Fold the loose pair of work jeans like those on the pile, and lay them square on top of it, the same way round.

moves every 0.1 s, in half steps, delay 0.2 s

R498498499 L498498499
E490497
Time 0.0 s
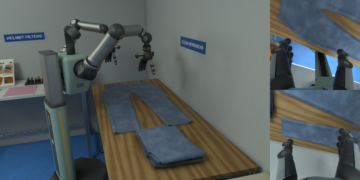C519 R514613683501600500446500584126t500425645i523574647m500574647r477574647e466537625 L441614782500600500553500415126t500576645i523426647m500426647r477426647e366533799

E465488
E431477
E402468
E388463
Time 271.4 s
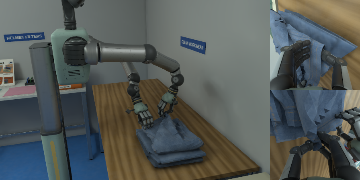C519 R532661594463593493412462470000t500498642i523500643m500515647r477500642e507559556 L505671576529582451459557571019t500515641i523480645m500479645r477479645e470583681

L499500496m500507501r500507501
L499500496498500500500t500496500i500505500m500505500r500505500
Lt500496500i500506500m500506500r500506500
Lt500496499i500503499m500502499r500502499
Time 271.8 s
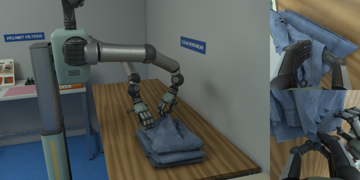C519 R532661594463593493412462470000t500498642i523500643m500515647r477500642e507559556 L505671575529582451459557571022t500520645i523480647m500480647r477480647e470583680

Lt500489496i500506498m500506498r500506498
Lt500482492i500509496m500510496r500510496
Lt500480490i500511496m500512496r500511496
Lt500485493r500509497
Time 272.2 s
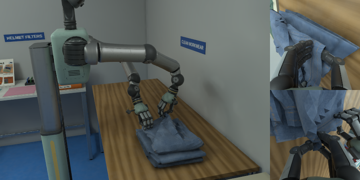C519 R532661594463593493412462470000t500498642i523500643m500515647r477500642e507559556 L505671575529582450459558570011t500513643i523486646m500485646r477485646e470584680

hold
Lt500490495i500503499m500510497r500505499
Lt500489495i500503500r500505499
Lm500511497
Lr500506499
Lt500489494i500502499m500513496r500506498
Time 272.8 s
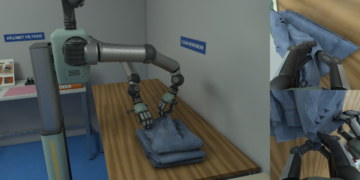C519 R532661594463593493412462470000t500498642i523500643m500515647r477500642e507559556 L505671575529582450459558570000t500504641i523496643m500486646r477493645e470584680

Lt500488494i500503499
Lr500506497
hold
Lm500514496r500507498
Lt500487493m500514495
hold
Li500502500m500515495r500507497
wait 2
R496498497 L496498501500502502500
L495498503500504502500t500486493r500507497
R496500497 L494498509500506500500e501490504
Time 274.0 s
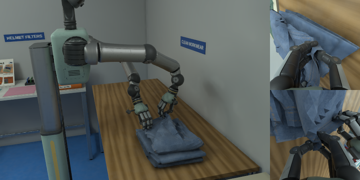C519 R532661594463593493412462470000t500498642i523500643m500515647r477500642e507559556 L505671575528582450459558570000t500504642i523499643m500486647r477494645e470584681

R495502497 L491500512500508500500e500488508
R495502497 L489498512500510500500t500486492i500502499m500516494r500508497
R495502497 L489498512500510500500
R496502497 L490498510500510500500t500486492
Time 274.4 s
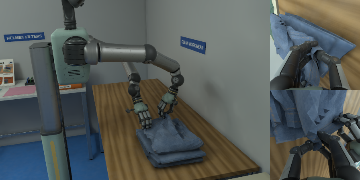C519 R532661593463592493412462470000t500498642i523500643m500515647r477500642e507559556 L504671577526582448462558572000t500504642i523499643m500486647r477494645e470582682

R497502495 L490500510500508500500
R497502495500502498500 L491500512500508500500
L491498512500510500500
R496500497r500499500 L490498510500510500500
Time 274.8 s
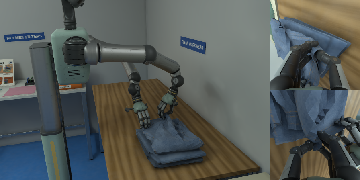C519 R532662593463593493412463470000t500498642i523500643m500515647r477500642e507560556 L502671579522581446467558575000t500504642i523500642m500486647r477494645e469581684

R495502497 L489498512500508500500
R495502495498500500500 L489498512500508500500
R497502495m500483494 L489498512500510500500
R496502497 L489500512500510500500
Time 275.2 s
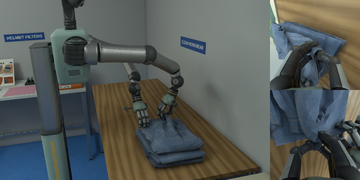C519 R532663593463593494412463471000t500498642i523501643m500515647r477500642e507560554 L501671581519581445473558577000t500504642i523500642m500486647r477494645e468579687

L489500512500508500500
R495500495 L488498510500508500500
R495502495 L488498510500510500500m500517494
L490500510500508500500
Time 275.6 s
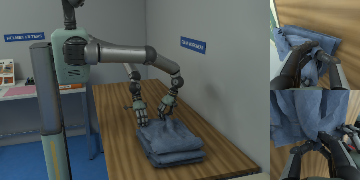C519 R532664592463593493412463471000t500498642i523501643m500515648r477500642e507561555 L499671584515581443478559578000t500503642i523501642m500486647r477494645e467578689

R496500497 L492500509500506500500
Lt500486492i500501500
hold
hold
